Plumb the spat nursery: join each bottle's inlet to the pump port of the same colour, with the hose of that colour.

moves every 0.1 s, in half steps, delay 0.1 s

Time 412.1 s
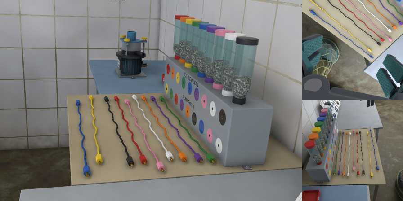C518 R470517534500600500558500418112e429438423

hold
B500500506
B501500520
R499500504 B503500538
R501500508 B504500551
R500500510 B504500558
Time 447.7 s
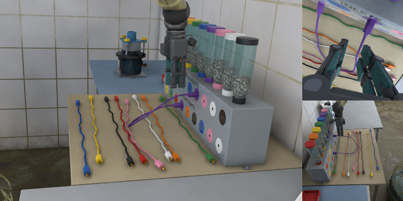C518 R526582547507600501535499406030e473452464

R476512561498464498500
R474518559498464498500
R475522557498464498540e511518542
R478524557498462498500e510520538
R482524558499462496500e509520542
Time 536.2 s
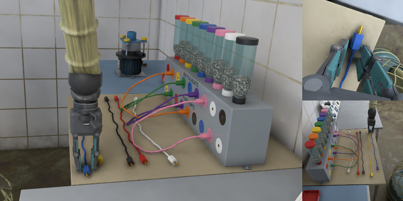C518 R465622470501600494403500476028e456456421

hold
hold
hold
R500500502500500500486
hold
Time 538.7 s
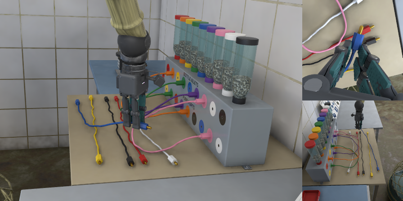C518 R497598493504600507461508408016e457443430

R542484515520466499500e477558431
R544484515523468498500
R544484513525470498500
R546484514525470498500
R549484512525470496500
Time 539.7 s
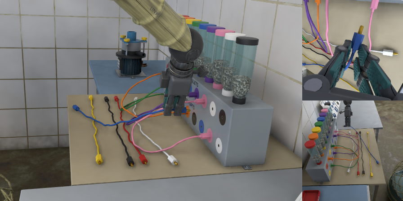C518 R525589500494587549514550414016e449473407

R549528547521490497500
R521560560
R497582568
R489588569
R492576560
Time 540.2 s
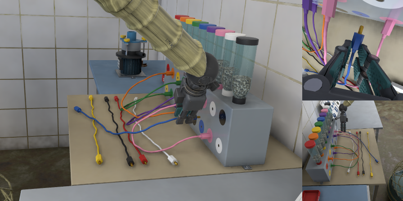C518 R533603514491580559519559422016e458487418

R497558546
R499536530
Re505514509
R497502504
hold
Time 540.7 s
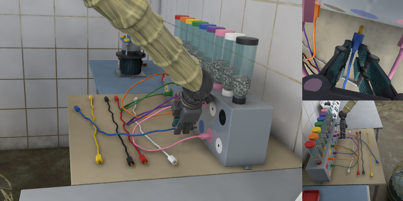C518 R533614522491581559519559422016e464494427

hold
R504498503
R509498506
R511498508
R513498508
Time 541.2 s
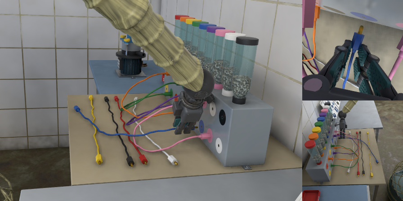C518 R534614523491581558519559422016e464495427

R511498506
R510498504
R510500504
R510500504
R510500504500500498500
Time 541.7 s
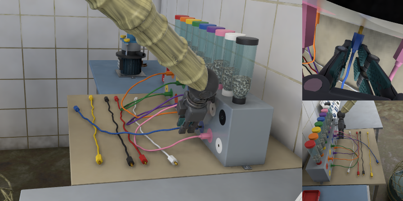C518 R537614524492581559519559422016e466496430

R512500504501502496500
R515500505501504494500
R519500505501506494500
R521498506501506492500
R523498506501506492500
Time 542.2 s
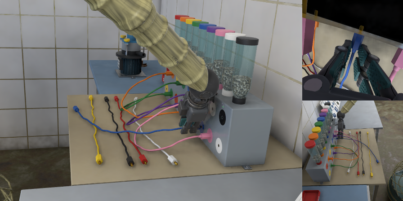C518 R539614524494580559520559422016e466496431

R529496507
R533494507
hold
R531496507
hold
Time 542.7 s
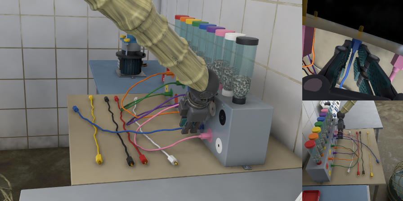C518 R539614524494581559520559422016e466497431

hold
hold
R529496509
R531496509
hold
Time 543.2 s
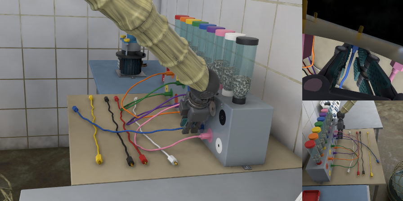C518 R540614525495581559520559422016e467497432

hold
hold
hold
hold
hold
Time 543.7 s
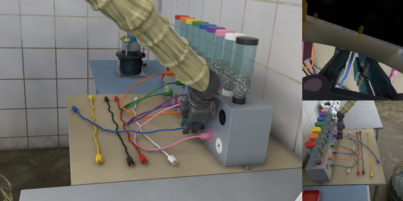C518 R540614525495581559520559422016e467497432

hold
hold
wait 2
R517498505
R508500503
R504500503
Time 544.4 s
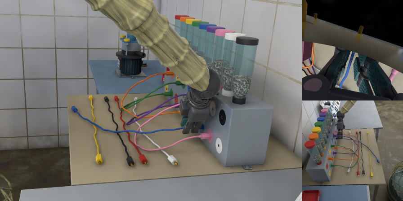C518 R540614525495581559520559421016e467497432

R504500503501504496513
R504500503
R502500502
R498500502500500498500
R498496498
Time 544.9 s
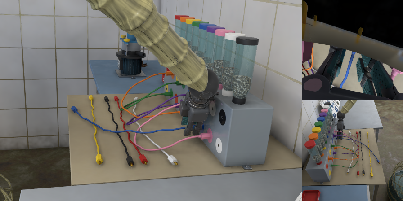C518 R541614525498580559519559421029e466496431

R494482487
R492464474
R489442456e472470449
R483424443
R482416434
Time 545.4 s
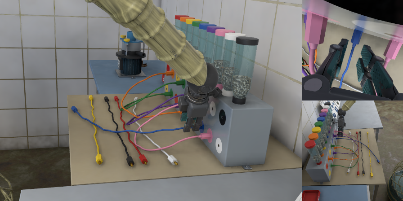C518 R540609521499580560520559421030e463491424

R482414434
R477414442
R471420457500496500500
R462446498497484495500e476474474
R453478541491472490500e505486507
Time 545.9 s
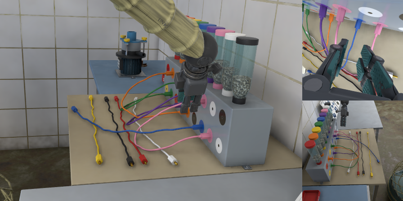C518 R534587504499580560520559422030e450479407

R449498575489466490500
R443502588490464488500
R441500590490464488500
R439502587490464488500e536478552
R441506586490466488500e536482554
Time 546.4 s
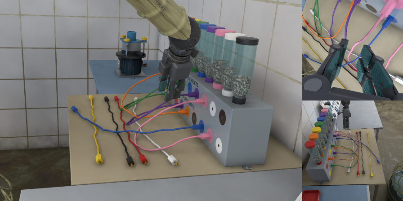C518 R519582521491585551549549427030e455473414

R444508584492466489500
R444510584492466489500
R441510588490466486540
R441512588490466486500e539476585
R441516586490466488500e536484587
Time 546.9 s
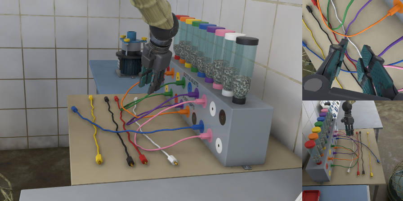C518 R504585544486591539575535444034e465467432

R444518584492466489500e535484595
R444518584492466489500e532480601
R444516584492466489500e529482608
R442516584490466486500e524484611
R444516584490466486500
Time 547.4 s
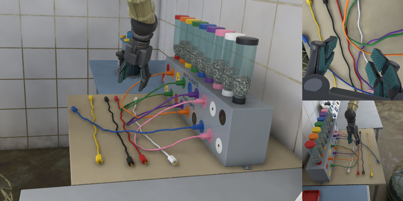C518 R489590567486595526592522469070e474462459

R444518584492466489500
R446520584492466489500e510494623
R444524582490466486500e505498620
R446532580490466486500
R449542577492466489500
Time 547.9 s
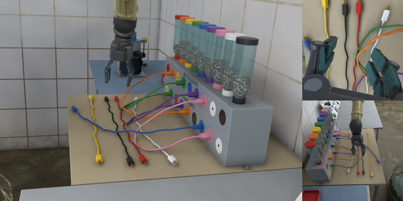C518 R475595588491598515599510496070e478459492

R455550568492468489500e491520616
R465556553494472489500e490528600
R476554533497482493500e493532566
R490546514e499534532
R497526504e503524509
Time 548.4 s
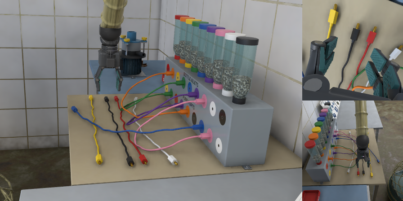C518 R463607606498600506597500525070e476465520

Re502510500
R500500500
hold
R500500500500500500460
R500510500500500500460
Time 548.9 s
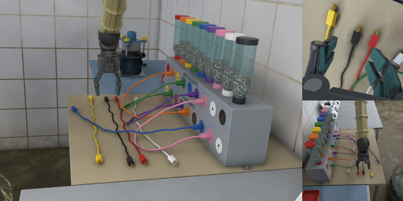C518 R462612607499600506597500525070e476468521

R500522500500502500461
R500530500
R498532500
R498530500
R500524500
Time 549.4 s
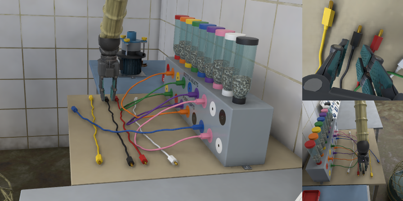C518 R462618607498600506597500525028e476472523

R500514500
R500506500
hold
R498502500500500500487
hold
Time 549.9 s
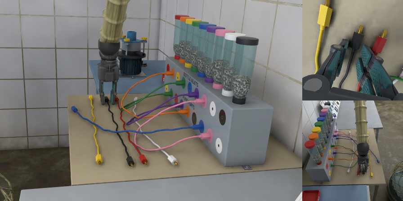C518 R463622606499600506597500525028e476474524

hold
hold
R498498500
R500482500500500500497e502492490
R502460498500502500500e501472484
R510436486500508500500e501454468
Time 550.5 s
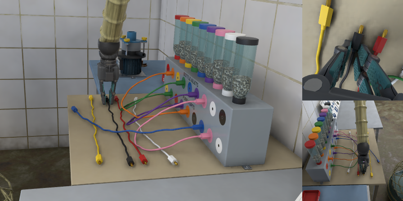C518 R463621606499600506597500525017e476474524

R523422471498518500491e502440450
R531420457500526500491e499436441
R537424449500532500491e499438433
R537436449500534502500
R536450453500536502500
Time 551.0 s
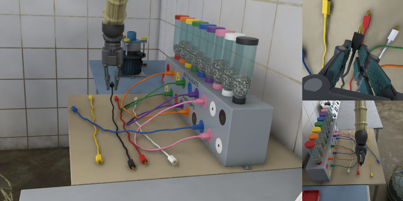C518 R469601598500600506600499506017e476458510

R534468455498536500500
R531480457498536500500e496478461
R531486460498536500500e498486463
R531486460498536500500
R530486462498538500500
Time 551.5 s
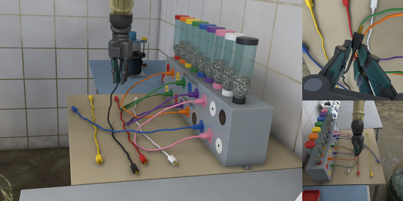C518 R478593586502600505596500473016e475450497

R528488464498536500500
R527488470492534497500e495484493
R529486470487534494500
R529488474485532493500
R528488476483532493500
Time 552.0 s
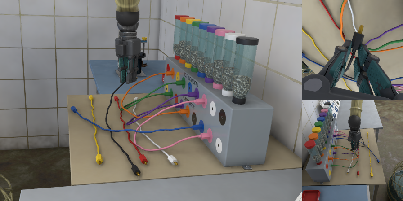C518 R486589576505600500581496442016e474444494

R530488477481532491500
R530488477482530489500e490482537
R530490477480528489500
R532490479480528489500
R535490481480528487500
